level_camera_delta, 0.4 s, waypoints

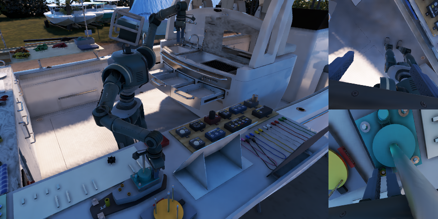R -45 772 712, 0 100 0, -43 0 90, 13. L 115 330 1574, 0 100 0, -31 0 -95, 110. Base. Camera 865, 0 51 86, 100 0 0

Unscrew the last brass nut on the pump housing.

R500501500500579500515 B500500500
